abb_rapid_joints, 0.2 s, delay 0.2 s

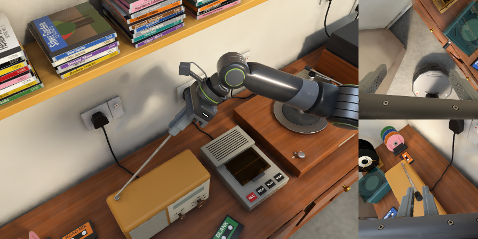R joints 24 35 86 53 -69 -7, 650 -350 1051, 62 33 -71, 26 -94 -21, 14. L joints 49 12 68 14 -116 8, 640 233 1060, 0 0 -100, 0 -100 0, 110. Torso joints 867. Camera 525 70 1630, 16 -61 -78, -98 -19 -5
T_ROB_R: MoveAbsJ [24.3,34.6,86.3,52.7,-69.4,-6.8], vmax, fine, tool0;
T_ROB_R: g_MoveTo 14.2;
T_ROB_L: MoveAbsJ [48.9,11.5,68.1,13.9,-115.8,8.3], vmax, fine, tool0;
T_ROB_L: g_MoveTo 110.0;
Set_torso [866.6];

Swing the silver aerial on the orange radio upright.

T_ROB_R: MoveAbsJ [37.5,27.0,83.3,40.7,-78.6,4.3], vmax, fine, tool0;
T_ROB_R: g_MoveTo 8.9;
T_ROB_L: MoveAbsJ [49.1,11.5,67.9,13.8,-115.7,8.3], vmax, fine, tool0;
